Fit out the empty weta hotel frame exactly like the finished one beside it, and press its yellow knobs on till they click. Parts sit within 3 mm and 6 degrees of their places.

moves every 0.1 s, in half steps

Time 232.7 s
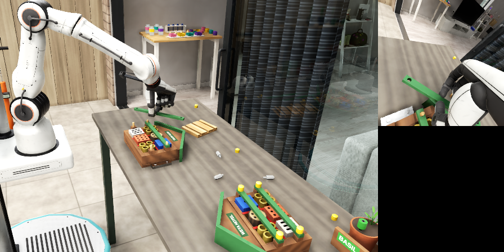C526 R471652589499600501542499591002t525550654i526582656m509564589r486561580l469559572e369547557

R508482452498536499500
R507482450498536499500
R505482449498536499500
R501482448498536499500
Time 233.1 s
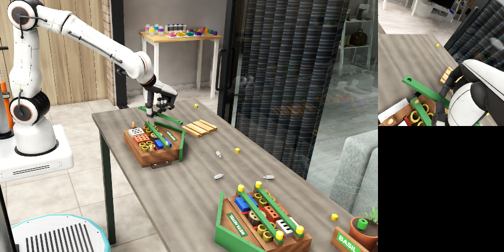C526 R473649578499600501565499576002t524550654i526582656m509564589r486561580l469559572e361545556

R495482449498534499500
R488482449498536499500
R482484450497536500500
R469492450497532500500
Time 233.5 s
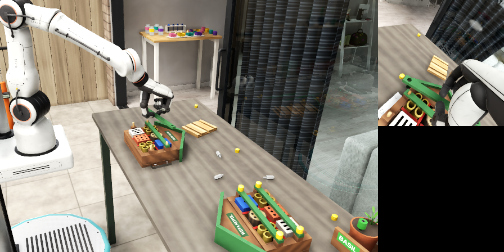C526 R471645567500600502583499555002t524550654i526582656m509564589r486561580l469559572e351545557

R460504453497526500500
R445524457497516500500
R437540464
R452544477
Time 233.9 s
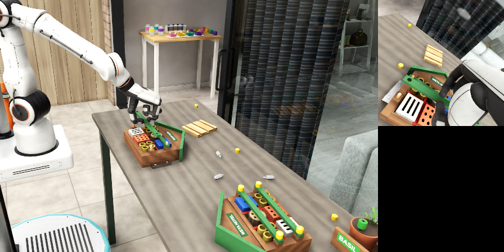C526 R461650557500600501590499543002t524550654i526582656m509564589r486561580l469559572e341545559

R475536489
R491522496
hold
hold
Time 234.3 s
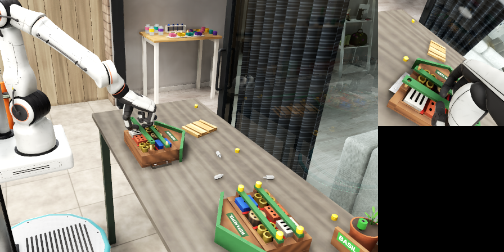C526 R457655556500600501590500544002t524550654i526582656m509564589r486561580l469559572e341545559

hold
R500506500498504499500
R500514500498506499500
R500514500t502509497
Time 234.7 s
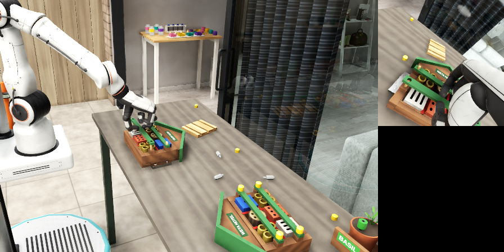C526 R457656556500600500591500542002t524550654i526582656m509564589r486561580l469559572e341545559

R500512500
R500514500
R500518500
R500522500
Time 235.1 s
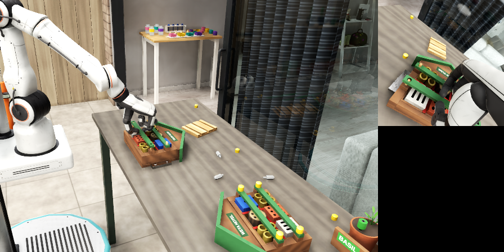C526 R458660556500600500591500542002t525550654i526582656m509564589r486561580l469559572e342545559

R499520502
R500512500
hold
hold
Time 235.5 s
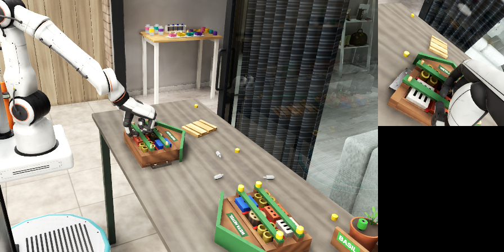C526 R458662556501600500591500542002t525550654i526581656m509564589r486561580l469559572e344545558

Rt502507497i501493497
Rt500502499i500498499
Rt500499500i500501500
Rt500499500
Rt500498500i500502500
Rt500498500i500502500
Rt500496500i499504500
hold
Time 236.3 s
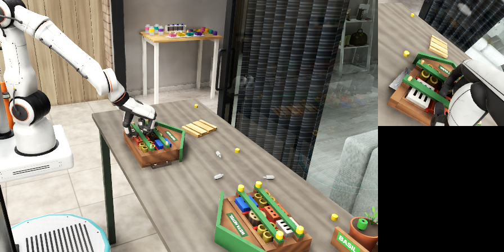C526 R458663556500600500591500542007t525546654i526585656m509564589r486561580l469559572e344545558

Rt500498500i499503500m500498507r500497504l501498505
Rm500499508r500498504l500498504
Ri500502500m500500508r500497509l501498508
Rm499500508r500500506l501499506
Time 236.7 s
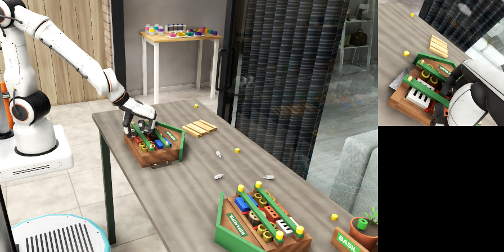C526 R458663556500600500591500542010t525544654i525588656m509563597r486559585l469557577e344545558

Rm499499507r500500505l500500504
Rm500500503r500500503l500500502
Rm500500503r500500503l500500502
R499496502t500497500i499503500r500500503
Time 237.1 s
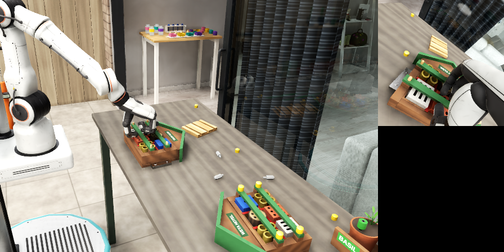C526 R458663556500600500591500542011t525544654i525589656m509562603r486558591l469556582e344545558

R501478506t499493500i498507500r500499502l501500502
R506458512i499506500l501499501
R518448536r500499501l501499501
R532454561
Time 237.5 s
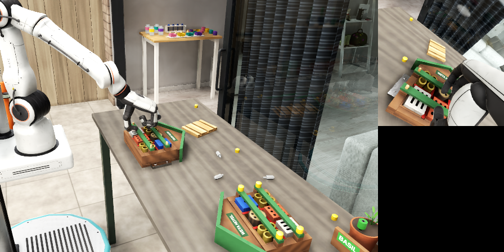C526 R459655559501600500591500541020t524537654i524596656m509562605r486557593l470555584e341545559

R542476581500498500500
R547498589500494500500
R549510593
R549512593503496500500
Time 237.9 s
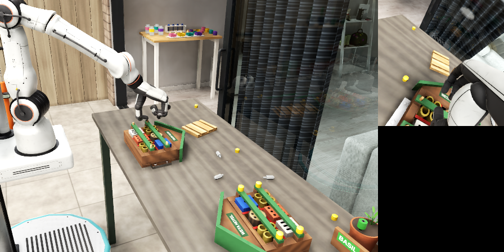C526 R469653578499600499590501544021t524537654i524596656m509562605r486557594l470555585e349545557

R546510593504494498500
R546510593502494497500
R549510593502496497500
R549510593501496498500
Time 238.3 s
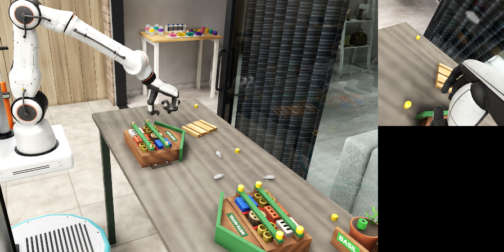C526 R480656598499600499588501547021t524537654i524596656m509562605r486557594l470555585e363546559

R547510591501496498500
R547510591504496498500
R547510591504494498500
R545510590
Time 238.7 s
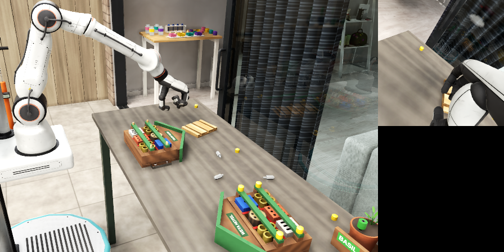C526 R490658618499600499586502550021t524537654i524596656m509562605r486557594l470555585e377549566

R547510591502496497500
R545510590502494497500
R545510590
R548510590504496498500
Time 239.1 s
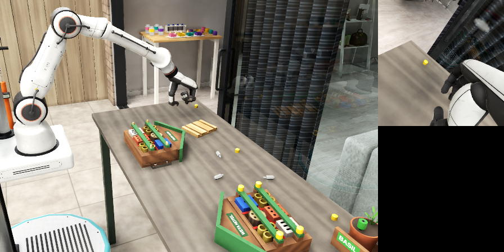C526 R500660638499600499585502553021t524537654i524596656m509562605r486557594l470555585e389556576

R548510590504496498500
R548510590502496497500
R547510591502494497500
R548512587
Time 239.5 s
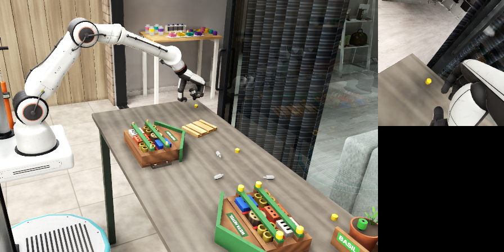C526 R510662659499600499583501556021t524537654i524596656m509562605r486557594l470555585e401567587

R545522580502496497500
R536532569
R524536545
R515532521
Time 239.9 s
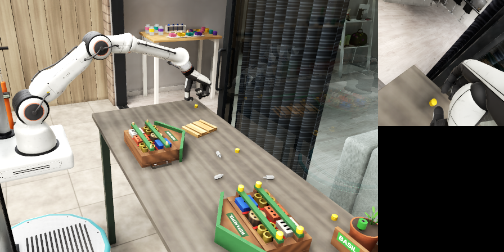C526 R518669674499600499582501558021t524537654i524596656m509562605r486557594l470555585e410581596

R506518505
R501506498
hold
hold
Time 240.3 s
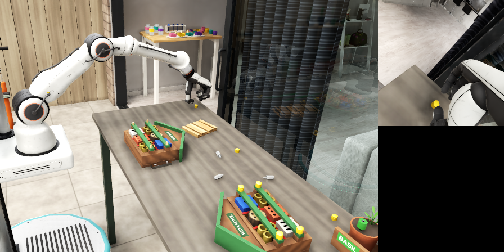C526 R519671675500600500582500558021t524537654i524596656m509562605r486557594l470555585e411582597

hold
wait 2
R498498496
hold
R500496497
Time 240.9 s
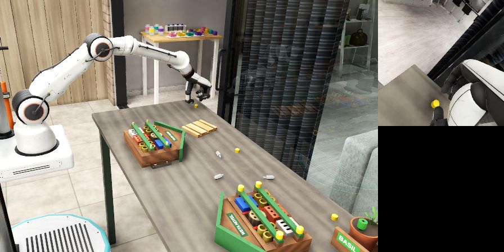C526 R519671675501600500582500558021t524537654i524596656m509562605r486557594l470555585e410582597

hold
R500498497
R500508497t500508500i500495500
R502524497
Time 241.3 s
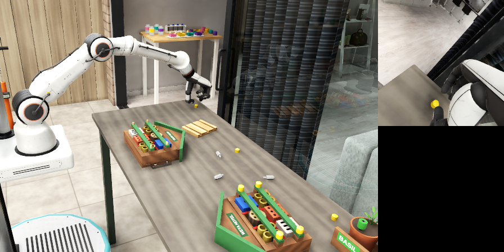C526 R519672675501600500582500558019t524538654i524595656m509562605r486557594l470555585e411582597

R502534497500500503500t501506500
R500532497t501501500i501495500
R500522497
Rt500500501i501495500
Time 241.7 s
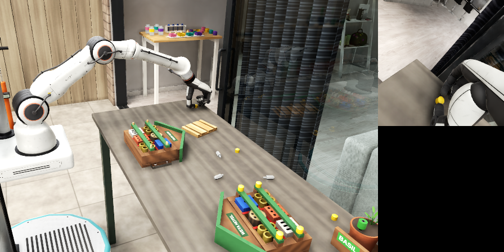C526 R520679674499600500582501558010t525544654i525589657m509562605r486557594l470555585e413585597

Rt500502500i500495500
Rt500503500i500495500
R498498499t500504500i500495500
Rt500504500i501495500
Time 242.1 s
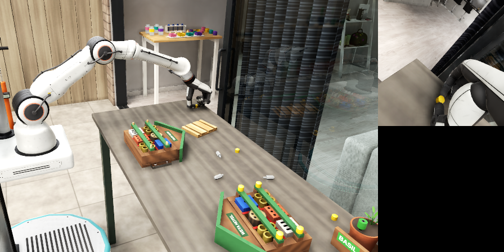C526 R520679674499600500582501558005t525546655i525584657m509562605r486557594l470555585e413585597

Rt500499500i500499500
Rt501503498i501496498m500500499r500500498l500501499
Rt501508495i501492495m500500495r500500496l501500496
Rt501512494i502489494r500500496l501501496
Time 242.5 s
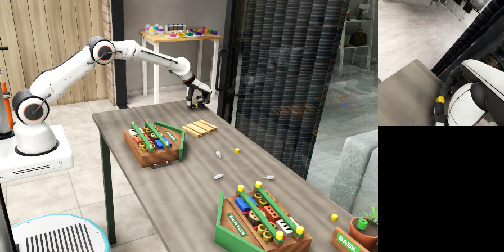C526 R520679675499600500582501558003t525548654i526582656m509562603r486557592l470556583e413585598

Rt501510496m500500495r500500496l501501496
Rt501511496i502489495m500500496r500500496l501501496
Rm500500496r500500496
Rm500500496r500501496l500501497
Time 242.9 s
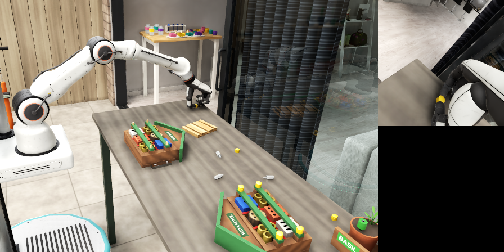C526 R520679675499600500582501558002t524548654i526581656m509562597r486557586l470557578e413585598

R497488490m500500496r499501496l500501497
R494470481m500500496r499501496l500501497
R489458457m500500496r499501496l500501497
R482462427500498500500
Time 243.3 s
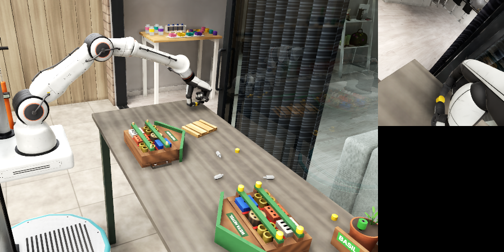C526 R519674670500600500582500558002t524548654i526581656m509562592r486558582l470558574e410580595

R477470403m500501497r500502498l500501498
R474476397500498500500
R472480393499496502500
R471482394m500501500r499502499
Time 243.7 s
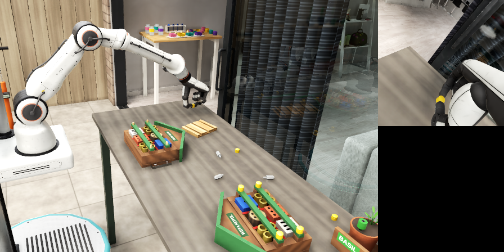C526 R513669649501600500581499559003t524548654i526581656m509563589r486560580l469559572e403567583

R474480394500498503500
R474480394500498503500
R472480393
R472482395498496503500
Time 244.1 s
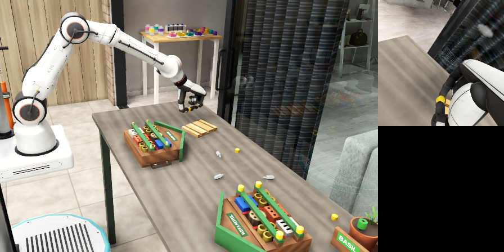C526 R508665626501600501580499560003t524548654i526581656m509564589r485561579l469559572e395558572

R474482394
R472480393
R472480393499498502500
R472482395499496502500
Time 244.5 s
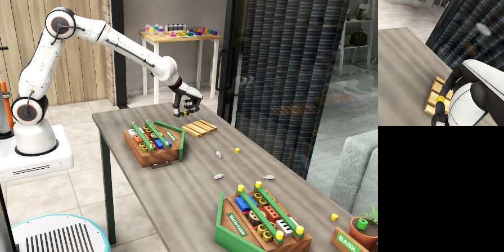C526 R502661604501600501579499562003t524548654i526581656m509564589r485561579l469559572e387553563

R472482393
R472480393
R472480393499498502500
R472482395499496502500
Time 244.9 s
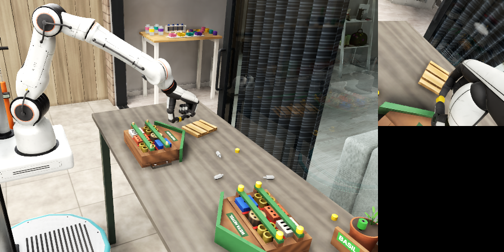C526 R497657581501600501578498563003t524548654i526581656m509564589r485561579l469559572e380550557

R472482395
R474480394498498503500
R472480393498496503500
R474482394
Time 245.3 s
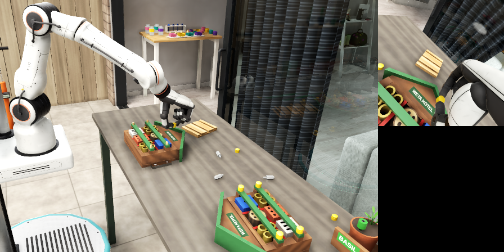C526 R491653558501600501576499565003t524548654i526581656m509564589r485561579l469559572e376549552

R474486397
R474490399500498503500
R480504423
R487522453
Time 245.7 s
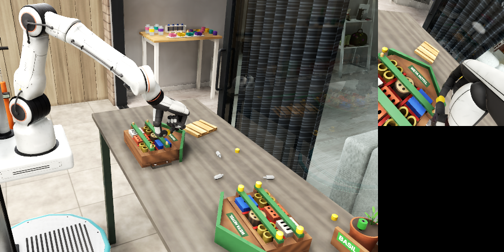C526 R486651538501600502575498566003t524548654i526581656m509564589r485561579l469559572e376549547

R494526481
R498514493
R498500499497500500500
hold
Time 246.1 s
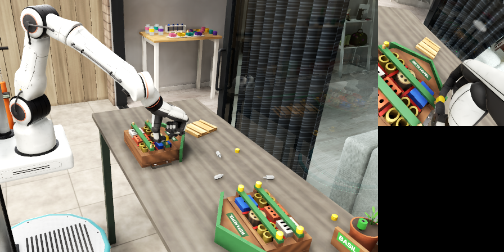C526 R486655535500600502575499566003t524548654i526581656m509564589r485561579l469559572e377550546

R499498502
hold
hold
R499500504t503511497
hold
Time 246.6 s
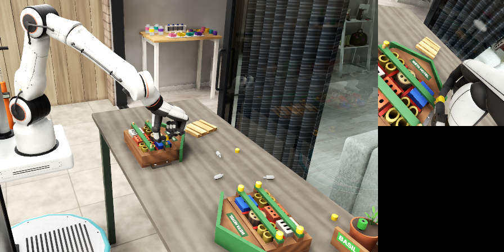C526 R486655536500600501575500566003t525548654i526582656m509564589r485561579l469559572e377550546

hold
hold
R498504499
R500510500
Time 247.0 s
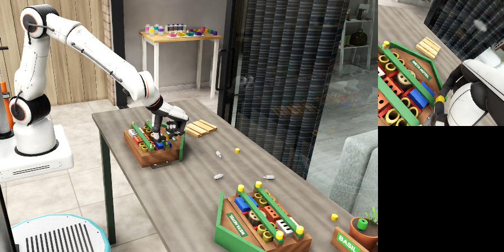C526 R486655536500600501575500566003t526548654i526582656m509564589r485561579l469559572e377550546

R500512500
R497512500
R497512500
R497510500
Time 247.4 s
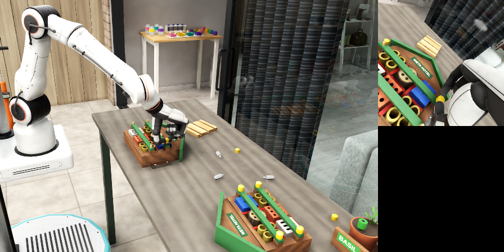C526 R486658536500600501575500566003t526548654i526582656m509564589r485561579l469559572e378550545

R499506502
hold
hold
Rt501508496i502492496
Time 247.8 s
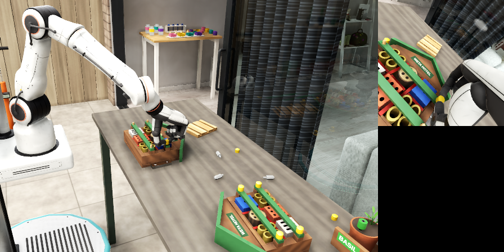C526 R486659536500600501575500566003t526548655i526582656m509564589r485561579l469559572e379550545

Rt500503499i500497499
Rt500499500i500501500
Rt500499500
Rt501498500i500502500
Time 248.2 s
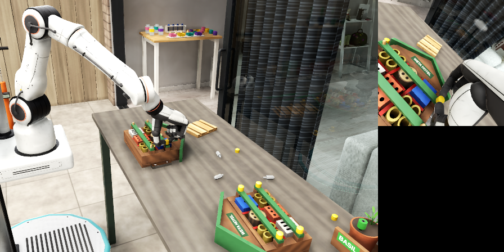C526 R486659536500600501575500566006t525547655i526583656m509564589r485561579l469559572e379550545

Rt501498500i500502500
Rt500495500i499507499m500499502r500499502l500499502
Rt499495500i499507500m500499508
Rt499498500i499505500m500497511r500497508l501497507
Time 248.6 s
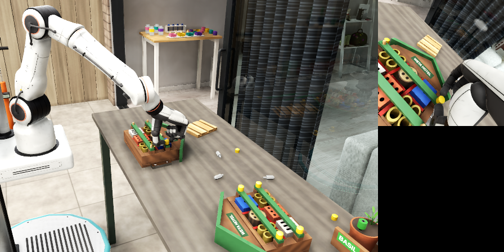C526 R486659536500600501575500566013t525542655i525589656m509563592r485560581l468558573e379550545

Rm500498510r500498506l501499504
R498496499m500500508l501498508
R497486500m500500503r501498505
R499476502m500501503l501499505
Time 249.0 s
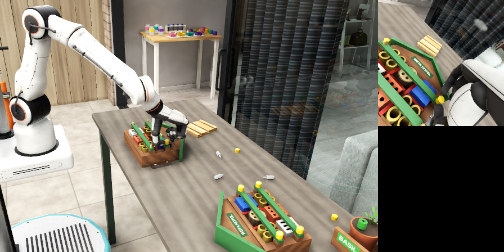C526 R486658536500600501575500566013t525542655i524591656m509561603r486557588l469556582e378550545

R500472500r500499504
R500476500499500502500r500500502l501500502
R500486500r500501502
Rr500501502
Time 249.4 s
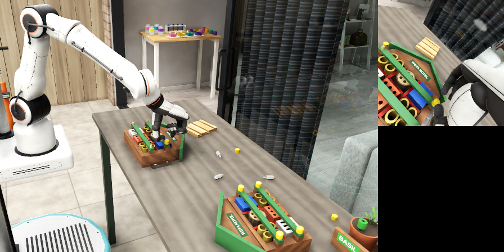C526 R486654536499600500575500566013t525542655i524591656m509562605r486556592l470555585e377549546

hold
hold
Rt499503500i500498500
Rt500505500i501495500
hold
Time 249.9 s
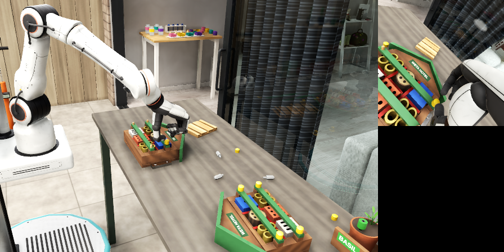C526 R486654536499600500575500566010t524545655i525590656m509562605r486557594l470555585e377550546

Rt500503500i500495500
Rt500502500i500495500
Ri500495500
Rt500503500i501495500
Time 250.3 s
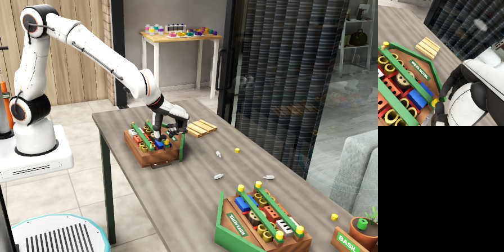C526 R486654536499600500575500566004t525548655i525584657m509562605r486557594l470555585e377550546

Rt500503500i501495500
Rt500504500i501495500
Rt500504500i500495500
Rt500504500i500495500
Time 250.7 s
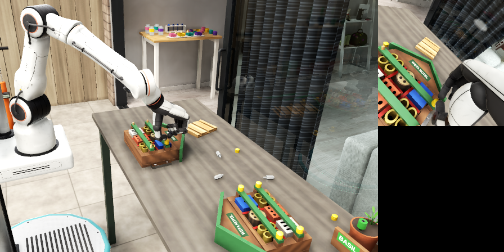C526 R486654536499600500575500566000t525552655i526578657m509562605r486557594l470555585e377550546

Rt500504500
Rt500504500
R497504500500500497500t499504500
R498512499t500501499
